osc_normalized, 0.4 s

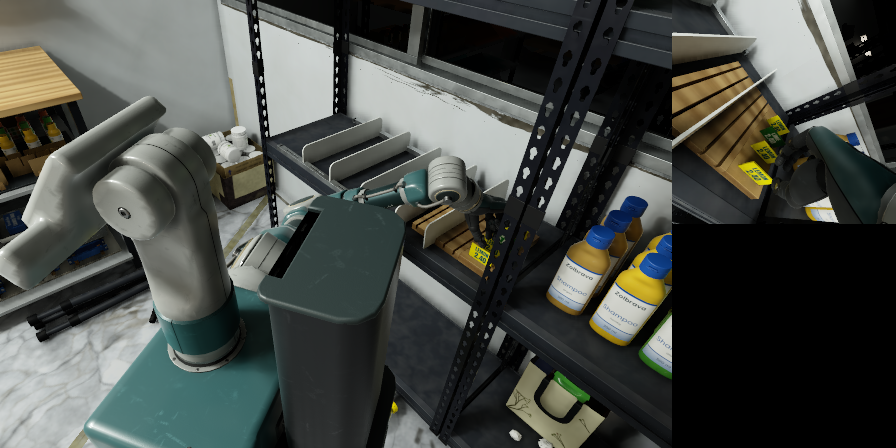R -266 -555 752, -35 10 -93, -52 -85 10, 15, tips 15 32 124, 23 62 125, 6 62 125, -10 40 66, -21 40 60. Base. Camera -159 205 1360, 23 -73 -64, -95 -32 1

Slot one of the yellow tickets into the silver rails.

[-0.001, -0.007, -0.123, 0.000, 0.000, 0.000, 0.68, 0.000, 0.000, 0.000, 0.000, 0.000, 0.000, 0.000, 0.000, 0.000, 0.000, 0.000, 0.000, 0.000, 0.000, 0.000, 0.000, 0.000, 0.000]
